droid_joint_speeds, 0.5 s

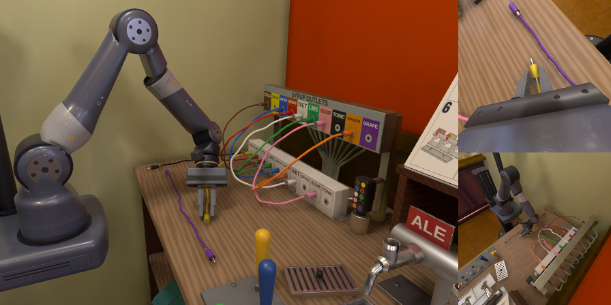R joints -7 44 97 -36 65 142, 426 -78 900, -23 -57 -79, -93 37 1, 20. Torso joints 518. Base. Camera 164 -813 1335, 38 86 -32, 91 -41 0

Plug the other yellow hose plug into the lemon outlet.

[0.00, 0.01, -0.01, 0.01, 0.01, 0.01, 1.00, 0.000, 0.000, 0.000, 0.000]
